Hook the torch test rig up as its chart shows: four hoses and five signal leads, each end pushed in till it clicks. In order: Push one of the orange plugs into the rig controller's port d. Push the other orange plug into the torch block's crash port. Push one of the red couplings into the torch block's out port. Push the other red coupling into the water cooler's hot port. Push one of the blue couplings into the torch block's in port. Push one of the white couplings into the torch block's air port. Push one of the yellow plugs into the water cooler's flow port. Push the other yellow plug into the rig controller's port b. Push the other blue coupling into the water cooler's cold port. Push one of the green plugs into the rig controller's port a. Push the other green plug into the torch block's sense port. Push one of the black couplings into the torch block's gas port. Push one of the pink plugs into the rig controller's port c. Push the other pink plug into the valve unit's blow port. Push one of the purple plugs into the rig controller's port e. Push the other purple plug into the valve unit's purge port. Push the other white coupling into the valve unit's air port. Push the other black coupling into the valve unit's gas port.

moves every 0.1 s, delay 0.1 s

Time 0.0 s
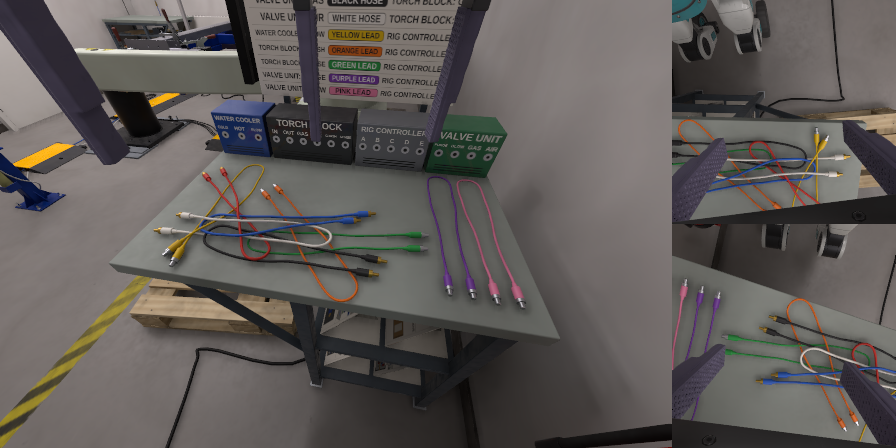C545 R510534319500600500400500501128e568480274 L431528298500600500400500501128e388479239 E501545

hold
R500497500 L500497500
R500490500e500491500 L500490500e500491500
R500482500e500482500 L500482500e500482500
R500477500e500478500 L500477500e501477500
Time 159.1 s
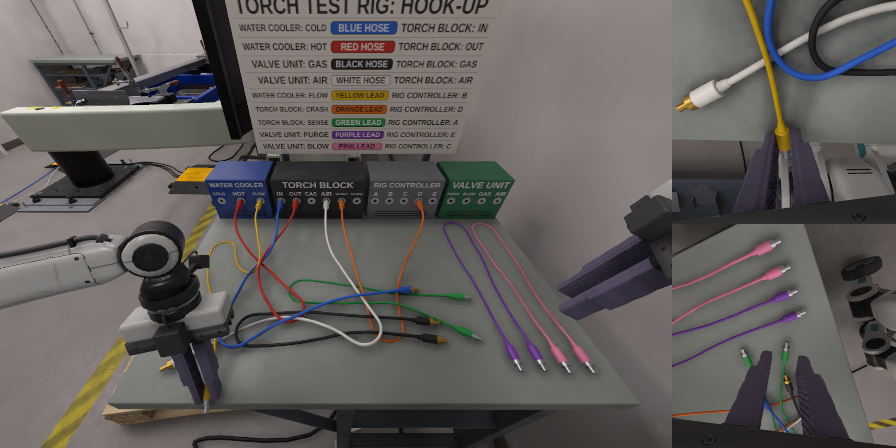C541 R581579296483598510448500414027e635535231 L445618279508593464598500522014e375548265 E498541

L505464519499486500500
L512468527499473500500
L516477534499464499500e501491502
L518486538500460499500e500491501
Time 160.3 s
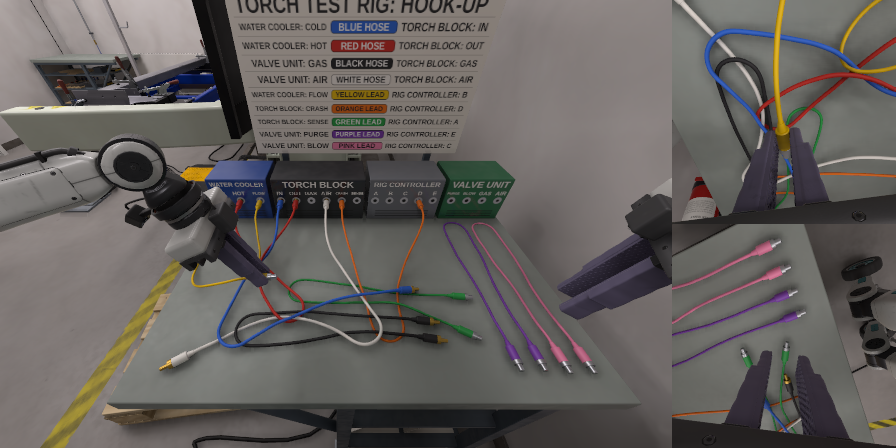C541 R581579296483598510448500414027e635535231 L465596323539592508480500598014e379539271 E498541

L505497511500487499500
L502499504
hold
hold
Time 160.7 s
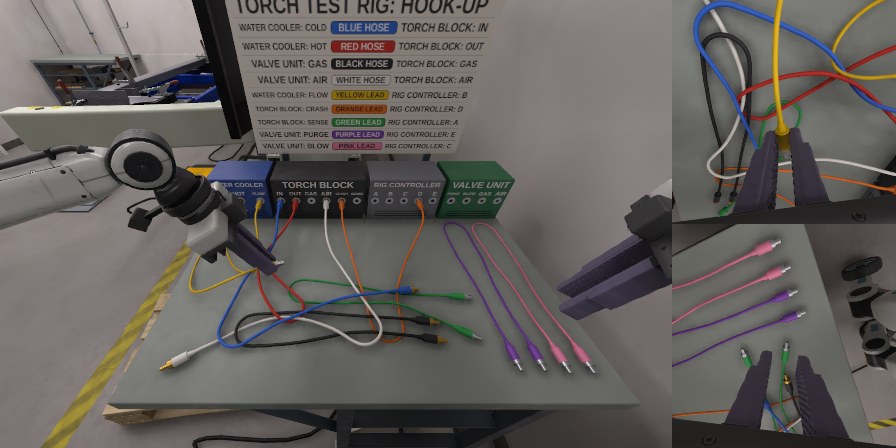C541 R581579296483598510448500414027e635535231 L466595326539591513469500595014e380538272 E498541

B500500497
B500500487
B500500472
R501500499 L501500500 B500500458
B500500446
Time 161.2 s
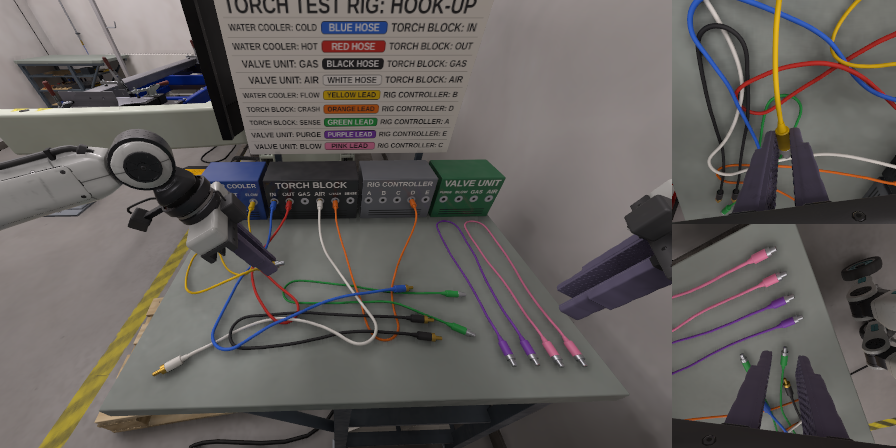C541 R581579296483598510448500414027e636535228 L466595326539591513469500595014e381538274 E498541

L501500500 B500500437
R501500500 B500500431
B500500428
B500500428
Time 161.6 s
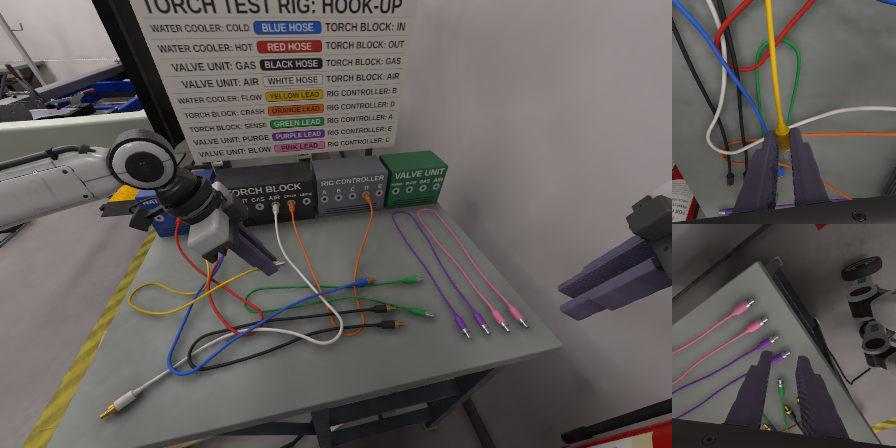C541 R581579295483598510448500414027e636535227 L467595326539591513469500595014e382538276 E498541

B500500432
L500500500 B500500439
B500500449
R499500500 B500500461
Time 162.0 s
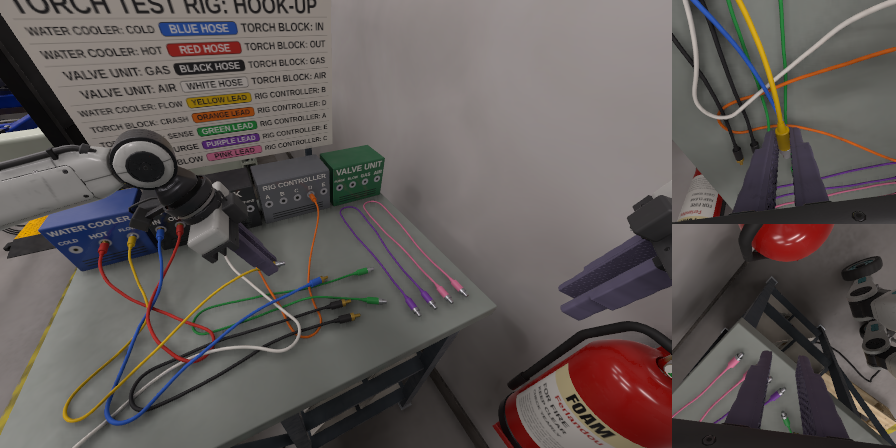C541 R581579295483598511448500414027e635535231 L466595326539591513469500595014e380538272 E498541

L499500500 B500500474
B500500488
R499500501 L498500500
hold
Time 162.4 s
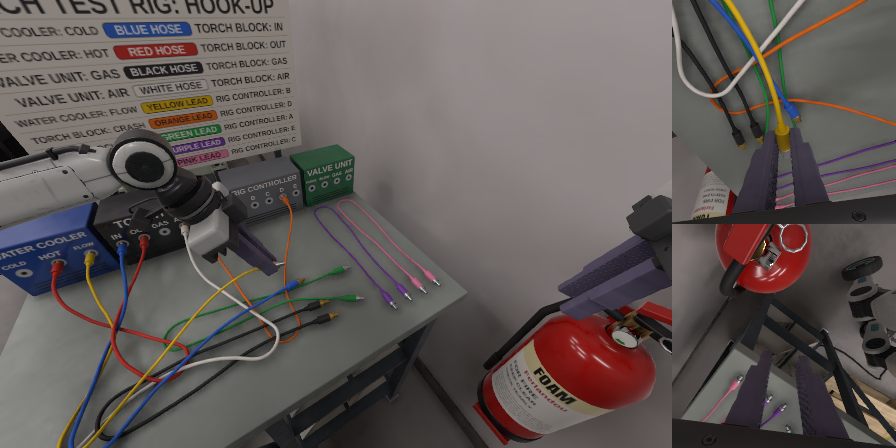C541 R581579295483598511448500414027e635535231 L466595326539591513469500595014e380538272 E498541

hold
hold
hold
hold
hold
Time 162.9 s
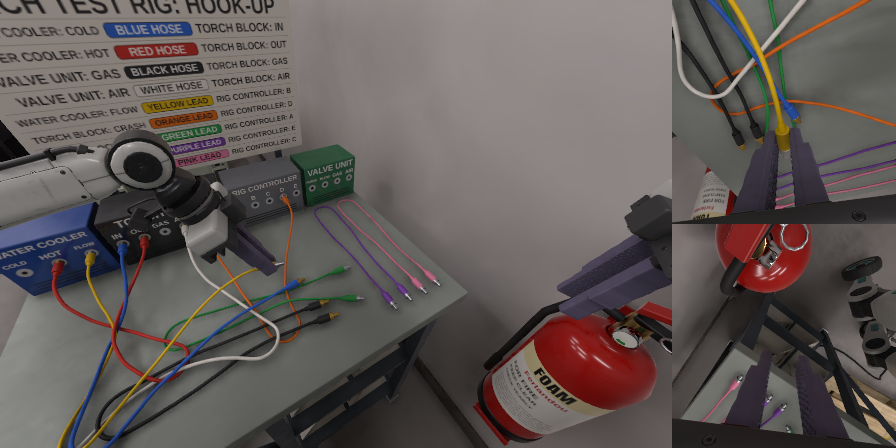C541 R581579296483598510448500414027e635535231 L466595326539591513469500595014e380538272 E498541

E507500
E530500
E561500
E587500
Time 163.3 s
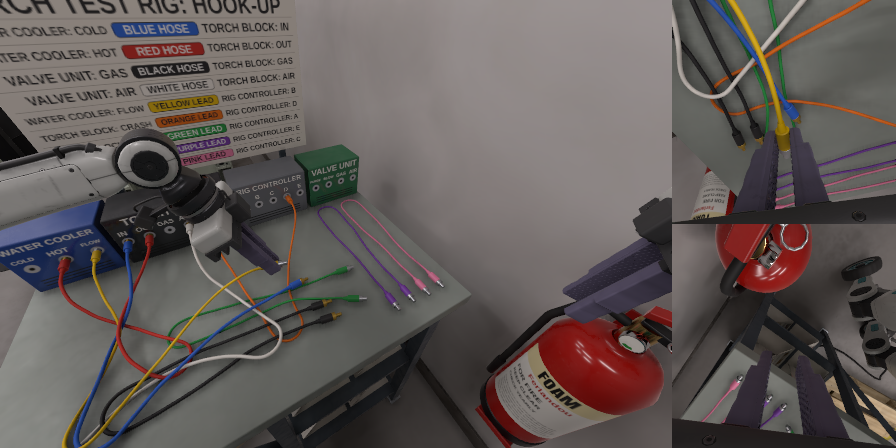C541 R583579293483598511445500416027e635535226 L470595327539591511472500596014e382538276 E500541

E596500
E584500
E555500
hold
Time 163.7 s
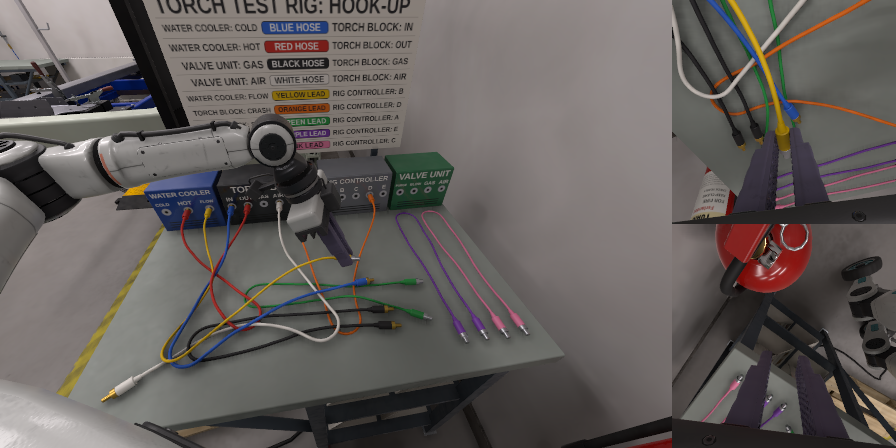C541 R602579257489598516419500442027e626535176 L508595330541591496509500600014e408538315 E522541

hold
hold
hold
hold
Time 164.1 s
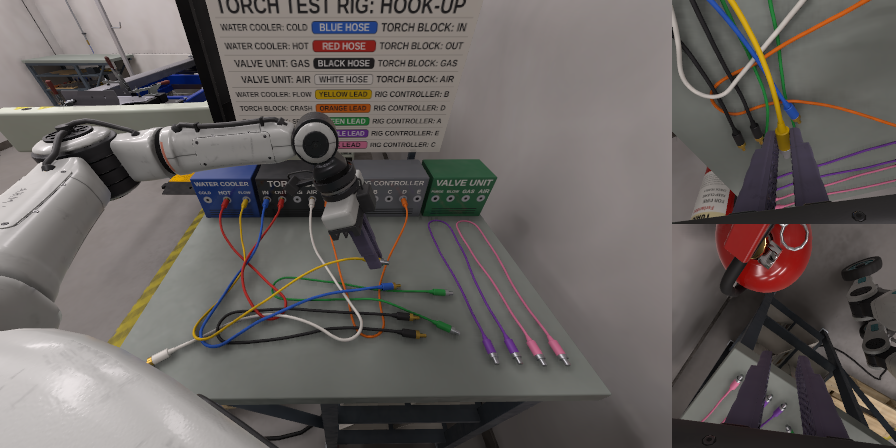C541 R604579246490598517413500450027e620535164 L518595329540591492519500598014e417538324 E527541

hold
L502501510500490500500
L504501521500478500500
L505502530500469499500
L506503535500464499500
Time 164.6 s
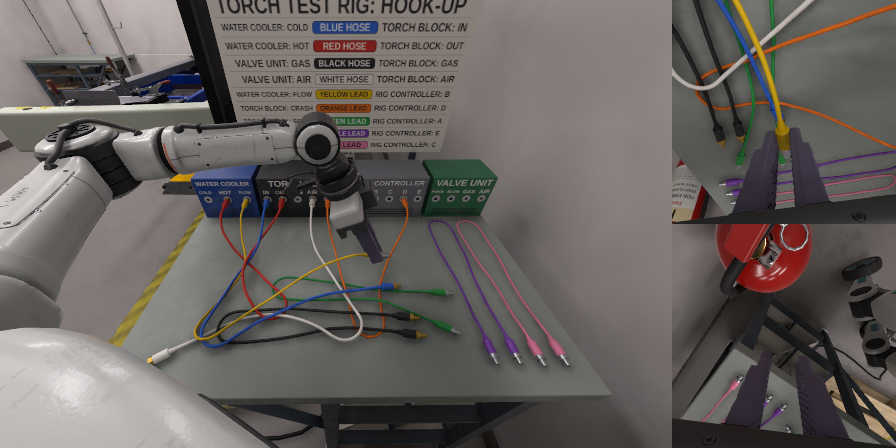C541 R604579246490598517413500450027e620535164 L520595335541591501497500600014e417538324 E528541

L507503538500461499500
L507502538501460500500e522494506
L507502538501460500500e528493507
Re500500500 L507503538501460499500e532496506
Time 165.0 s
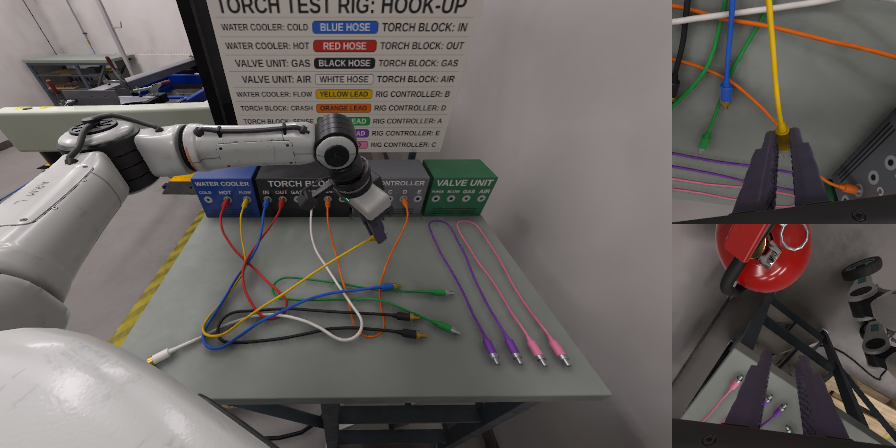C541 R604579246490598517413500450027e620535164 L522597351534591524443500582014e423537325 E528541

L507503538501460499500e535497505
L507503538501460499500
L507503539501461500500
L506507539501464500500
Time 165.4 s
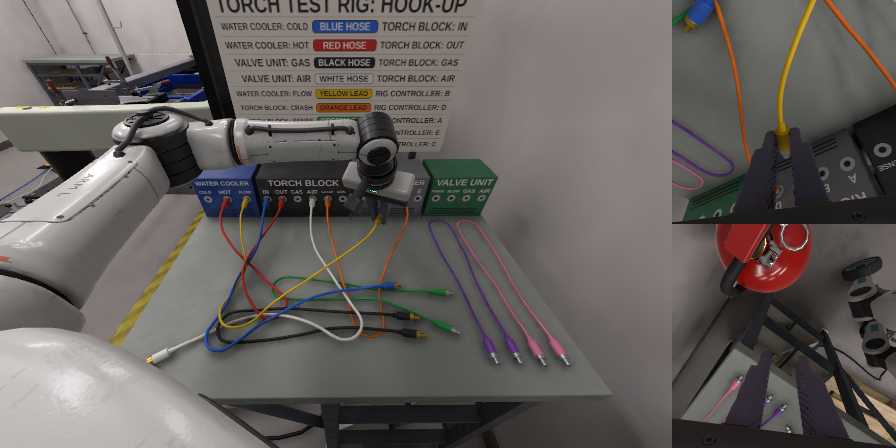C541 R604578246490598517413500450027e620535164 L526598370512590541404500528014e444536328 E528541

L504510538501474500500
L502513535501485500500
L500513529501493499500
L500512523501497499500
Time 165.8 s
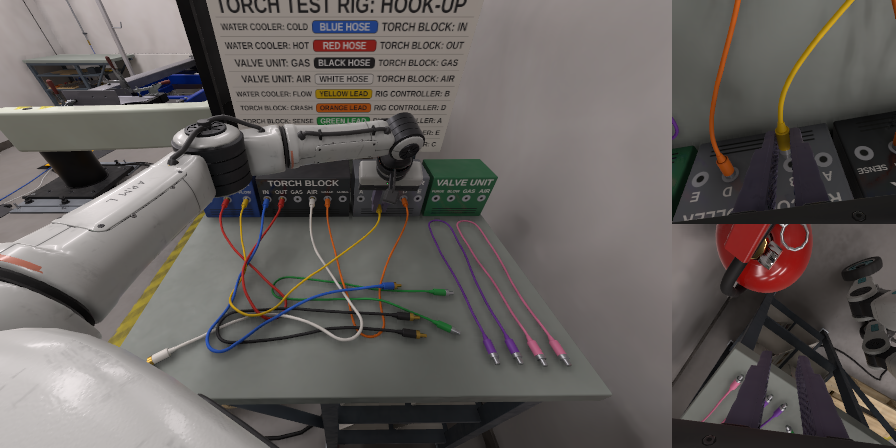C541 R604579246490598517413500450027e620535164 L527602383500590543400499501014e457538326 E528541

L500507513
hold
L500500500
hold
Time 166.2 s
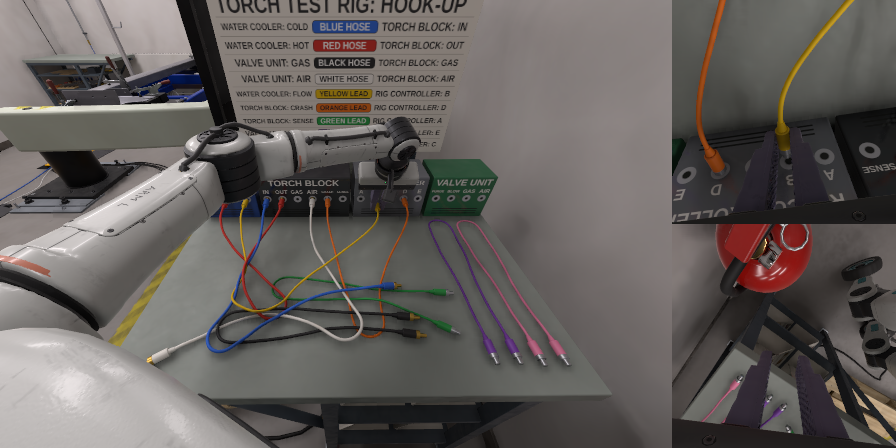C541 R604579246490598517413500450027e620535164 L527605388500590544400500500014e460540326 E528541

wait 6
L499500501
L499499503500499500500
L499499505
L500500505500499500500
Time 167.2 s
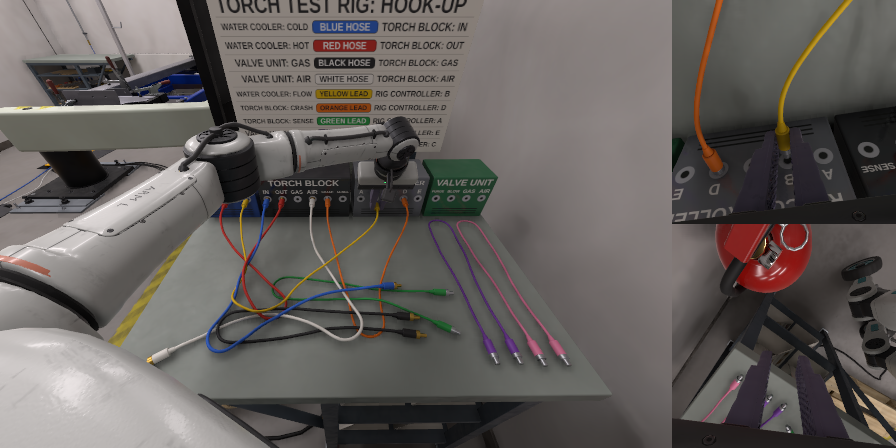C541 R604579246490598517413500450027e620535164 L527605389500590544400500499014e460540326 E528541

L500500505
L500500505
L500500506501500500500
L500500507
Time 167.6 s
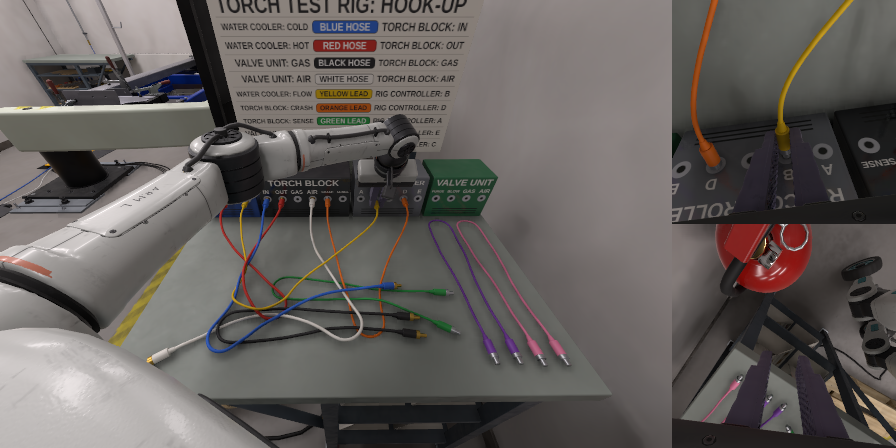C541 R604579246490598517413500450027e620535164 L527604391499590544400500499014e461540325 E528541

L500500507
L500500508
L499500510
L499500511
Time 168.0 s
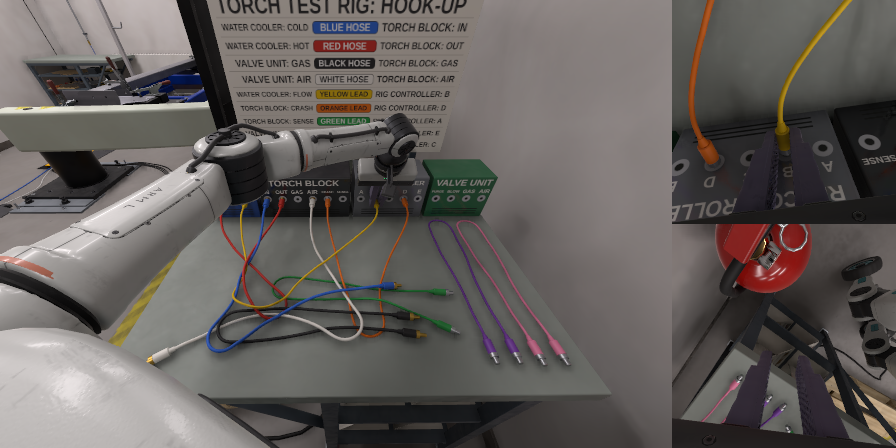C541 R604579247490598517413500450027e620535164 L527604392499590543400500499014e463541325 E528541

L499501513
L500501513
L499501513
L499501516
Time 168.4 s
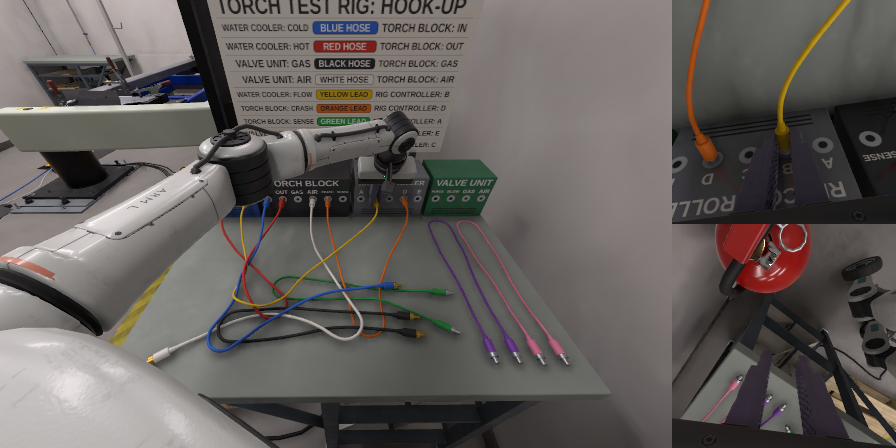C541 R604578247490598518413500450027e620535164 L527604394499591542400500499014e465541325 E528541

L499501518
L500502502500500500500
hold
hold
